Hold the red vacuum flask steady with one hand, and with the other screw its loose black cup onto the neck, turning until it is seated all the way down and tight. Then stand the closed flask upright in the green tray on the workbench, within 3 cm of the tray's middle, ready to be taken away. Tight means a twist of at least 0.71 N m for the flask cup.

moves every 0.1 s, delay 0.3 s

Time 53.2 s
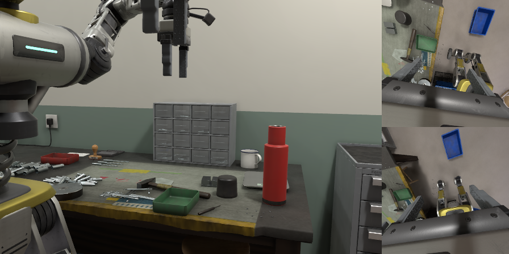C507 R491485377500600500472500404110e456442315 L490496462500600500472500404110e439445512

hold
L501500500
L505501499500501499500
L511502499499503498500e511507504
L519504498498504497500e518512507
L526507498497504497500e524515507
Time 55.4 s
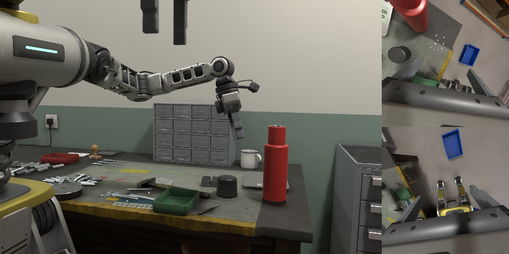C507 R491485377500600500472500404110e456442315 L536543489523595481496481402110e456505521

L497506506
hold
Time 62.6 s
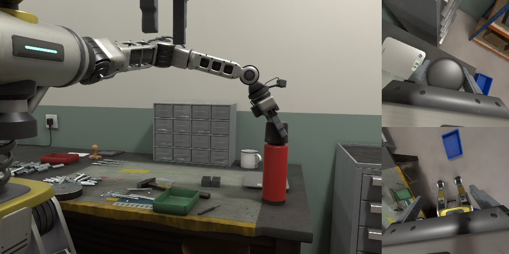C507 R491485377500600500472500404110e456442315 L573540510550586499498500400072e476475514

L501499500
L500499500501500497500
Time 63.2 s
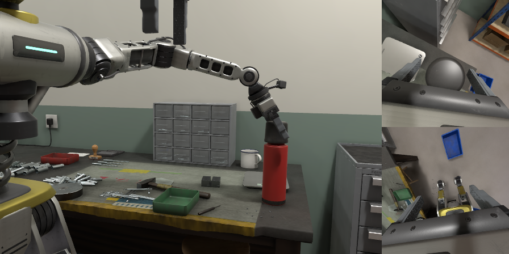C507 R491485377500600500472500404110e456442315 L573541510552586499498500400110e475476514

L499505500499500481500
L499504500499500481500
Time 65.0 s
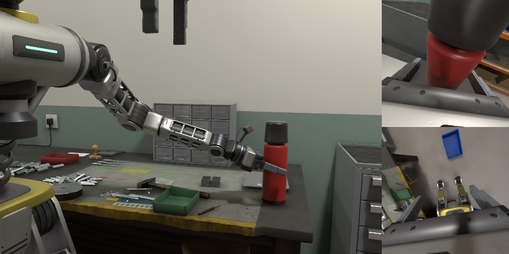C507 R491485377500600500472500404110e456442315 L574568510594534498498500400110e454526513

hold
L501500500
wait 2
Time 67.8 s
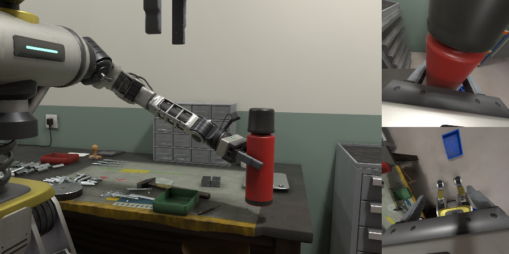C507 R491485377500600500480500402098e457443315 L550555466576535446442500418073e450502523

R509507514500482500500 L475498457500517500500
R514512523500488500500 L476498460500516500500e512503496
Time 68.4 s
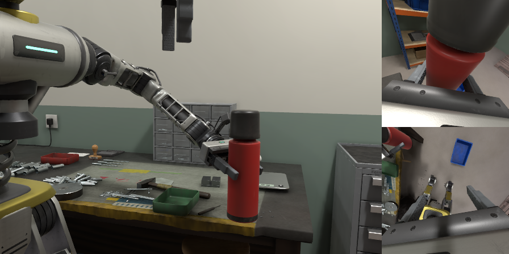C507 R495489383500600500529500404098e463448320 L534555439552535422417500445073e458499522

R524533536500482500500 L473498456500518500500
R521533532501483499500 L475498458499517500500
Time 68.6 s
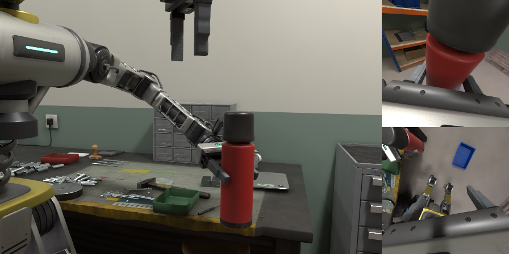C507 R500493391500600500540500408098e467450328 L529555430542535416411500455073e460502521

R515526524501487499500 L480498468499512500500
R510517514500492499500 L488498479500508500500
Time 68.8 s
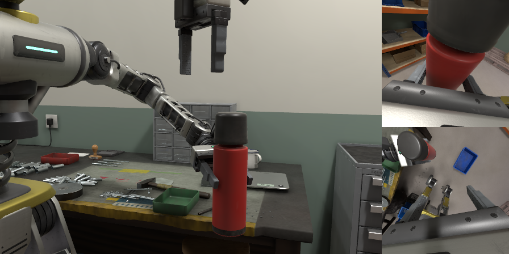C507 R505499399499600499552500415098e472455337 L523555421530535411405500468073e463505519

R504508507 L494497490
R501502502
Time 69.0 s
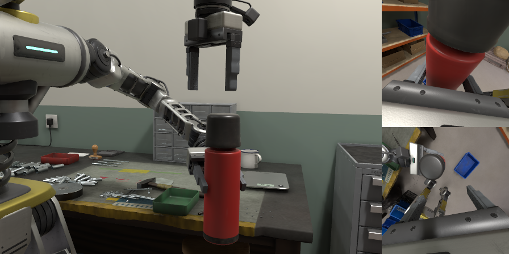C507 R510506407499600500563500423098e474460345 L517555412518535408402500481073e467509516

L500498500
hold
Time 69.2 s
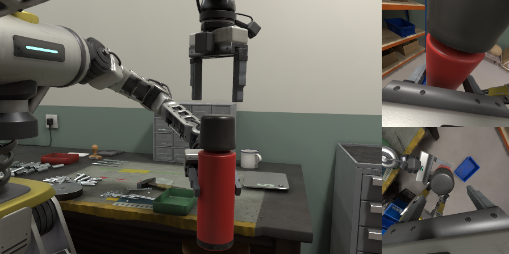C507 R513510410500600500568500427098e475463349 L514555407512535407401500488073e469511514

hold
hold
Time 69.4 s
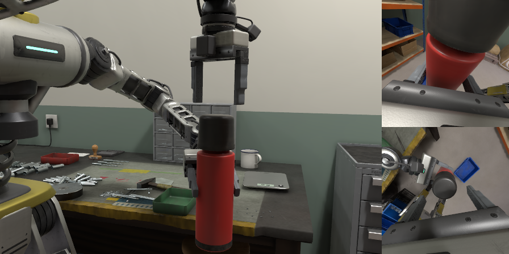C507 R513511411500600500569500427098e475463350 L513555406511535407401500488073e470511514

L500498499
L500498499499500500500
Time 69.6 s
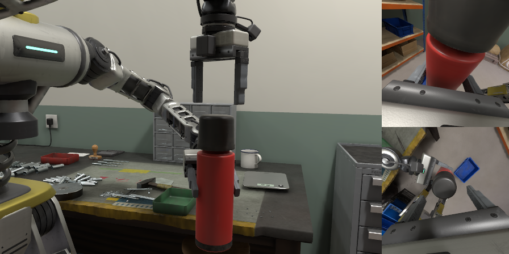C507 R513511410500600500569500427098e475463349 L514555406511535407401500488073e470511514

hold
L499498500
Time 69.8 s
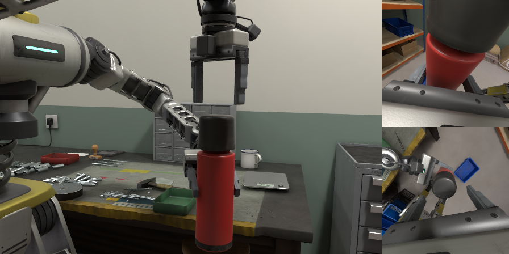C507 R513511410500600500569500427098e475463349 L514555406511535407401500488073e470511514

hold
hold
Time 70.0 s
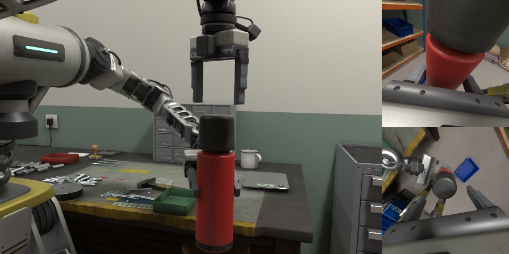C507 R513511410500600500569500427098e475463349 L514555406511535407401500488073e470511514

R500505501
R500512502
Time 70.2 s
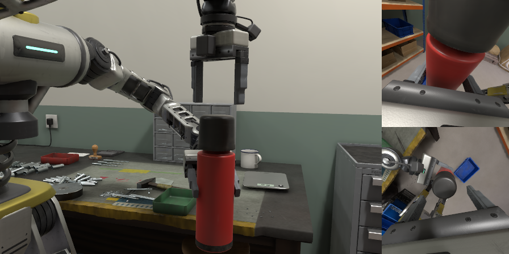C507 R513511410500600500569500427098e475463349 L514555406511534407401499488073e470511514

R500519502499500501500
R500523501
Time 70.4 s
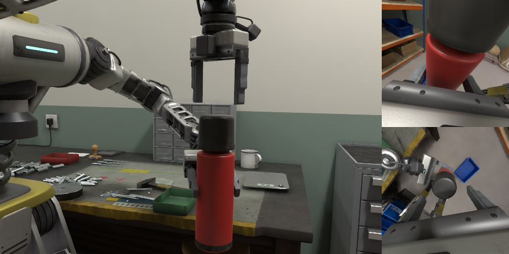C507 R513511410500600500569500427098e475463349 L513555406511534407401499488073e470511514

R500525501
R499525500e503508499
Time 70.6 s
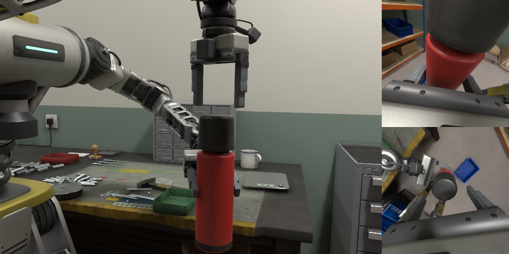C507 R513513411500600500569500427098e476464349 L513555406511534407401499488073e470511514

R499521500
R499514500
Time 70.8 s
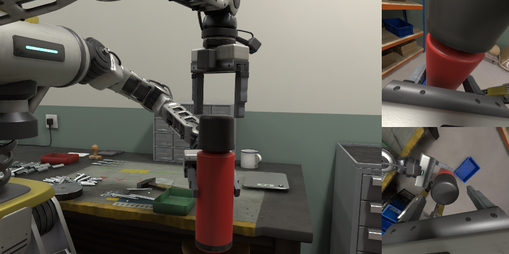C507 R513520411499600499568500427098e477468350 L513555406511534407401499488073e470511514

R500508499
hold
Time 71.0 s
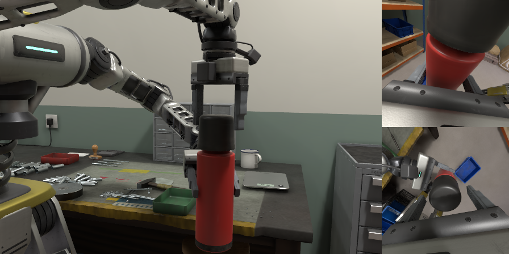C507 R513524411499600499569500427098e477469350 L514555406511534407401499488073e470511514

hold
hold
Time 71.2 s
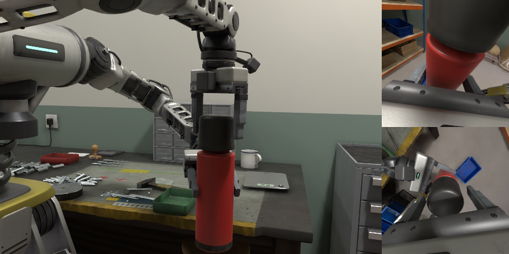C507 R513528411499600499569500427098e478470349 L514555406511534407401499488073e470511514

hold
R499499500500500500460
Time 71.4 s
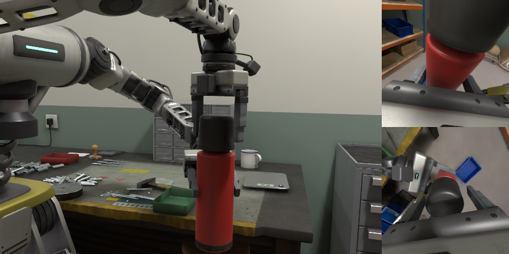C507 R513528411499600499569500427098e478470349 L514555406511534407401499488073e470511514

R499500500500500500460
R500500500500500500460
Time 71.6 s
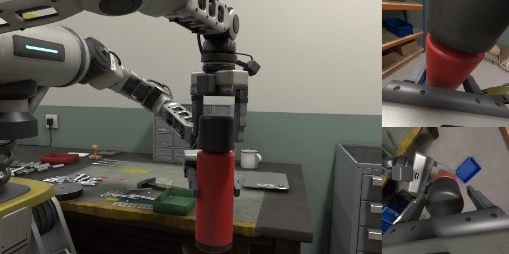C507 R513528411499600499569500427098e478470349 L513555406511534407401499488073e470511514

R500500500500500500460
R500500500500503499490
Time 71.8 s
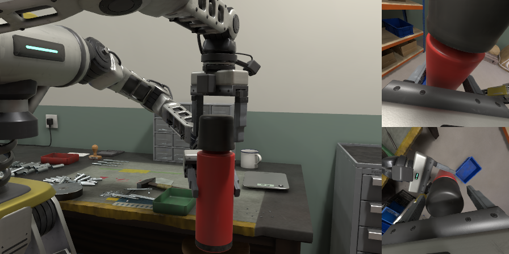C507 R513528411499600499569500427097e478470349 L513555406511534407401499488073e470511514

R500500500500517499490
R500501500500532499490
